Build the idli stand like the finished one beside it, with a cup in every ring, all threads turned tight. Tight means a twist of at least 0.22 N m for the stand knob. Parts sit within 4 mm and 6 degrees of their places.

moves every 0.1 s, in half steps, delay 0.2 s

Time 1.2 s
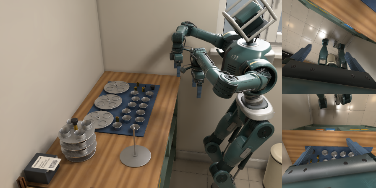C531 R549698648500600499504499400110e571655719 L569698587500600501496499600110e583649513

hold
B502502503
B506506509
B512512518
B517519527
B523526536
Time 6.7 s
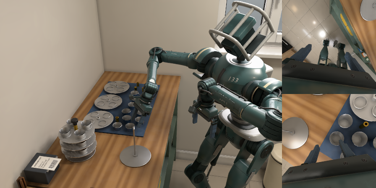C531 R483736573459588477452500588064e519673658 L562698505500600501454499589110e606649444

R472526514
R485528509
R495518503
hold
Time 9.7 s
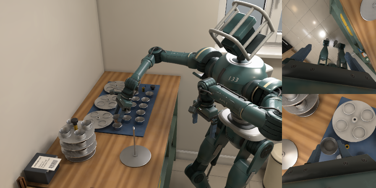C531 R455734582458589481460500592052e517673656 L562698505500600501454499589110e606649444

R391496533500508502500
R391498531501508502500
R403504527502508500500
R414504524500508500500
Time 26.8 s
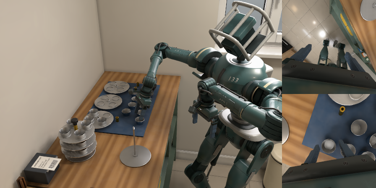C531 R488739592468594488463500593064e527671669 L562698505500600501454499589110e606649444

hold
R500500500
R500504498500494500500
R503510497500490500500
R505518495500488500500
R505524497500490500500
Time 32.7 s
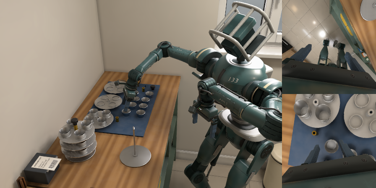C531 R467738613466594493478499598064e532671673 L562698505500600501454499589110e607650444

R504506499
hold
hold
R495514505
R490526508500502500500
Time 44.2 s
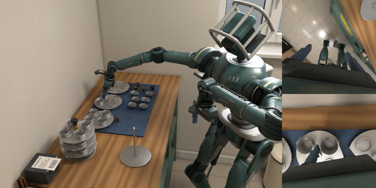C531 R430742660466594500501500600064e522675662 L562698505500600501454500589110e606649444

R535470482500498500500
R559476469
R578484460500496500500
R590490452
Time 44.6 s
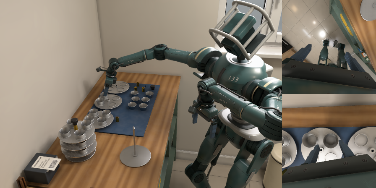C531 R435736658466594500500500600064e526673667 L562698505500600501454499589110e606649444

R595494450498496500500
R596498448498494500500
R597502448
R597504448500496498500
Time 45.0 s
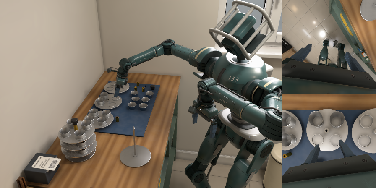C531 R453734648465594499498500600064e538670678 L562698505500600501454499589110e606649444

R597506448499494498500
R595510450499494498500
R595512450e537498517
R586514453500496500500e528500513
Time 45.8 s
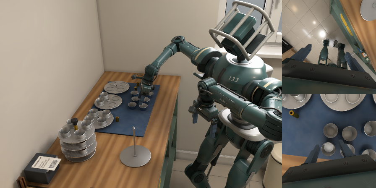C531 R491738629465594498491499600064e555668687 L562698505500600501454499589110e606649444

hold
hold
hold
hold
R500504500500494500500
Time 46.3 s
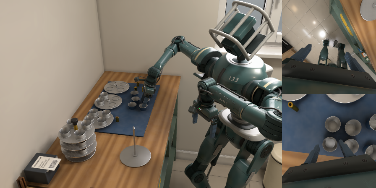C531 R494740628466594497491500600064e556668688 L562698505500600501454499589110e606649444

R500510500500490502500
R500516502500488500500
R500522502500488500500
R500528500
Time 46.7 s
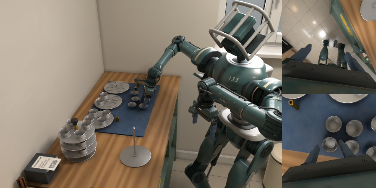C531 R494742628466594495485500599064e556668688 L562698505500600501454499589110e606649444

R502528500
R500518500
hold
hold
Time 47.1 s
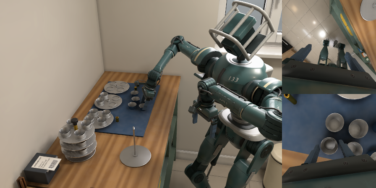C531 R494747628466594494482500598064e555668687 L562698505500600501454499589110e606649444

R500500500500500500479
hold
hold
hold
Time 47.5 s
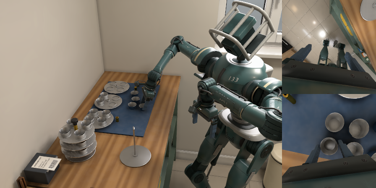C531 R494747628466594494482500598053e555668687 L562698505500600501454499589110e606649444

R500496500
R500482500
R498466500
R484454504
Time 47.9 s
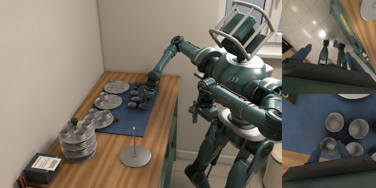C531 R494746628466594494482500598052e555668687 L562698505500600501454500589110e606649444

R465450508500502500500
R435458513500504500500
R412468515500506500500
R396478519502506500500
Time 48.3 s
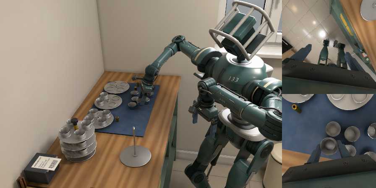C531 R489737629466594494483500599052e556668688 L562698505500600501454499589110e606649444

R394484521502506500500
R391490522502506500500
R393496523500506502500
R402502521500506502500e443504463
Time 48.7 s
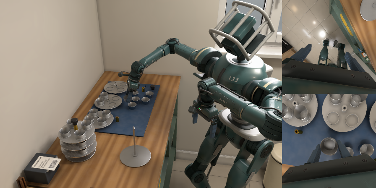C531 R468733633467594496487500599052e545670683 L562698505500600501454499589110e606649444

R415504518e448502462
R437506513501504502500e460500469
R458510510
R478508505
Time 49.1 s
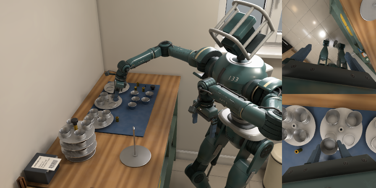C531 R447733636466594497491500600052e532671673 L562699505500600501454500589110e606649444

R493504502
hold
hold
R501512502
R501524502
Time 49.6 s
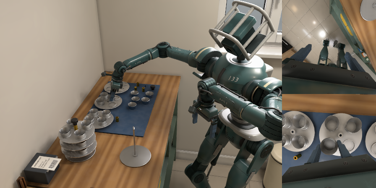C531 R444734637466594497491500600052e530671671 L562698505500600501454499589110e606649444

R501528502
R500526500
R500524500
R500522500
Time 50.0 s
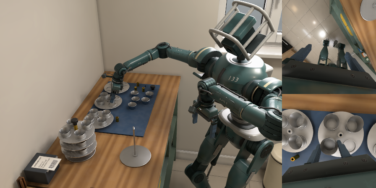C531 R444738637466594497491500600052e530672671 L562698505500600501454499589110e606649444

R500516500
R502510500500500500512
hold
hold
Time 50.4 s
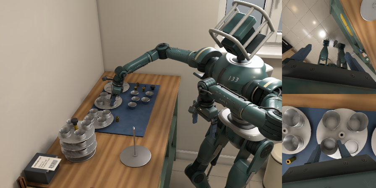C531 R444743637466594497491500600052e529673670 L562698505500600501454499589110e606649444

hold
R500498500
R500486500
R502470500
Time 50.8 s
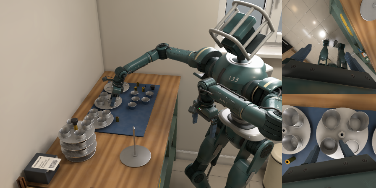C531 R445743637466594497491500600064e529673671 L562698505500600501454499589110e606649444

R515462498500496500500
R532464494500490498500
R558472490500482498500
R578484484500476500500
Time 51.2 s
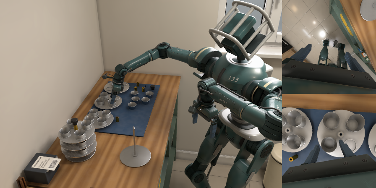C531 R446738637466594497490500600064e531672672 L562698505500600501454499589110e606649444

R593498484498472500500
R595508483499470498500
R584518486499474498500
R569522486498478500500
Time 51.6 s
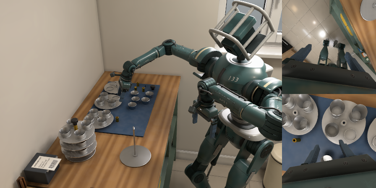C531 R461734635466594492475500597064e541670680 L562698505500600501454499589110e606649444

R549526492500486500500
R530524495500490498500
R513516499
hold
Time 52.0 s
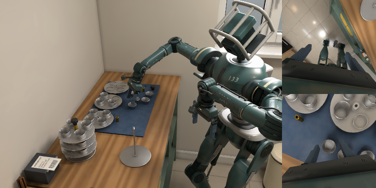C531 R476739632468594487460499591064e550669685 L562698505500600501454499589110e606649444

R500500500
hold
R498502500
R498514500
R498526500
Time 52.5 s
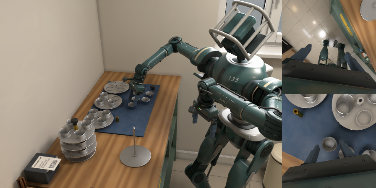C531 R477740632469594486458500591064e551669685 L562698505500600501454499589110e606649444

R500530498
R500528498
R500518500
hold
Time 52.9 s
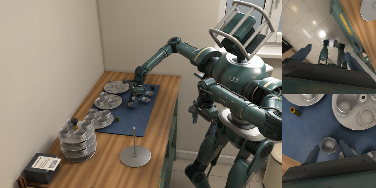C531 R477745632470594486458500591064e549669684 L562698505500600501454499589110e606649444

hold
R502500500500500500479
hold
hold
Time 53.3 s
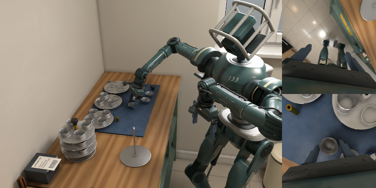C531 R477747632469594486458500591064e548669684 L562698505500600501454499589110e606649444

hold
R500496500
R498482500
R496466501
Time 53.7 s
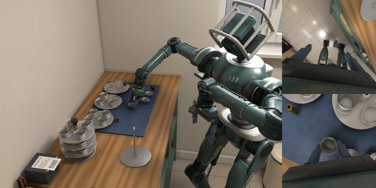C531 R477747632469594486458500591052e549669684 L562698505500600501454499589110e606649444

R487452509500506502500
R476446523500512500500
R452452542500522500500
R432464557500530500500
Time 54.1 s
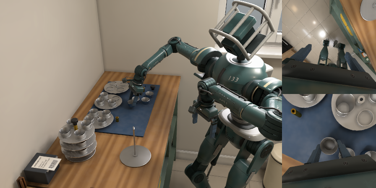C531 R476741633469594486460500591052e550669685 L562698505500600501454499589110e606649444

R424478566502536500500
R425490568502536500500
R429496563501534502500
R439502555501528502500
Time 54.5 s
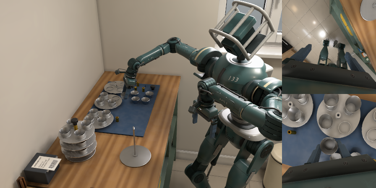C531 R464733643467594492478500598052e547669683 L562698505500600501454499589110e606649444

R455508540501520502500
R470510528502514500500
R484508513
R495502503500502500500
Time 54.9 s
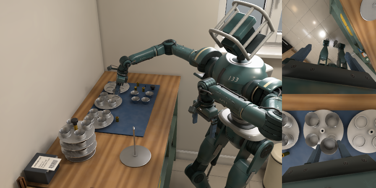C531 R451733655466594499499500600052e540671679 L562698505500600501454499589110e606649444

hold
hold
R500500500
R500502500
R502512500
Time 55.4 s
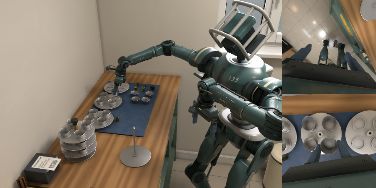C531 R449734656466594501502500600052e538671678 L562698505500600501454499589110e606649444

R502524500
R502528500
R500526500
R500526500
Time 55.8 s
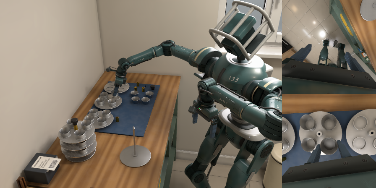C531 R449737656466594501502500600052e538671678 L562698505500600501454499589110e606649444

R500524500
R500516500
R500508500500500500512
hold
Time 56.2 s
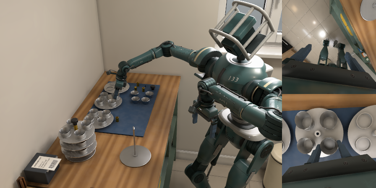C531 R449743656466594501502500600052e537672677 L562698505500600501454499589110e606649444

hold
hold
R500496500
R500484500
R502470499
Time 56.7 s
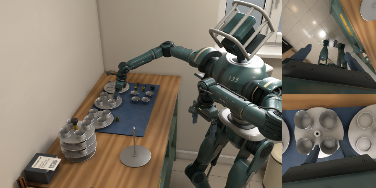C531 R449743656466594501502500600064e537672677 L562698505500600501454499589110e606649444

R516462496501500504500
R533464492500500508500
R559472486499502514500
R579484481500502516500
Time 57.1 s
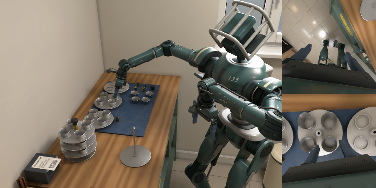C531 R450738656465594501502499600064e539671679 L562698505500600501454500589110e606649444

R590498479501502519500
R588508479501500519500
R581516479500500516500e570484524
R568520482499500514500
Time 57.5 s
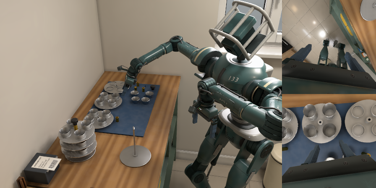C531 R465734653454589502503499600064e554667687 L562698505500600501454499589110e606649444

R547522485498500510500
R529524491499500506500
R511516497
hold
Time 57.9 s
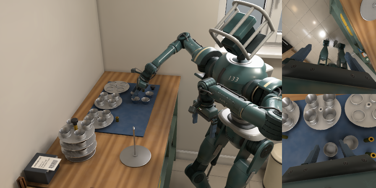C531 R480738649445583502504500600064e566664690 L562698505500600501454499589110e606649444

hold
R500500500
R500502500
R502514500
R503528503
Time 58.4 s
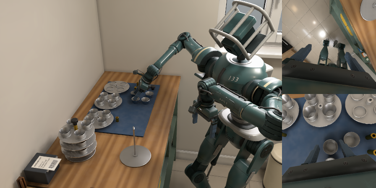C531 R481740649444583502504500600064e566664690 L562698505500600501454499589110e606649444

R503534503
R502530500
R500518500
hold
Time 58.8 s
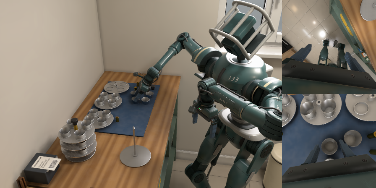C531 R481745650444583502504500600064e564664690 L562698505500600501454499589110e606649444

R500500500
R500500498500500500479
hold
R500500500
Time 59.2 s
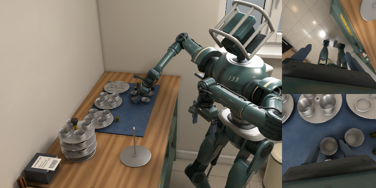C531 R481747649444583502504500600064e563665690 L562698505500600501454499589110e606649444

hold
R500496500
R500482500
R498468501
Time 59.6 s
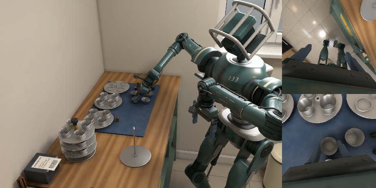C531 R481747649444583502504500600051e563665690 L562698505500600501454499589110e606649444

R491458512
R483456527500502500500
R467462551500506500500
R453470573502508500500
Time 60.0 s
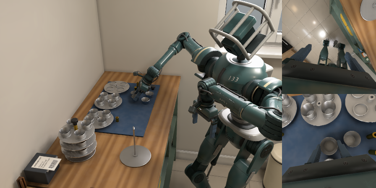C531 R480740651444583502504500600051e566663691 L562698505500600501454499589110e606649444

R443478587502508500500
R440484590500508500500e483508496
R440488592500508500500e480514497
R440490592502508500500
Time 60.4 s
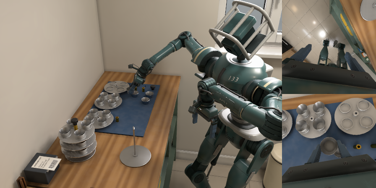C531 R472735664445583505509500600051e566662690 L562698505500600501454499589110e606649444

R438492592502510500500
R440498590502510500500
R440498590502508500500
R442500591502508500500
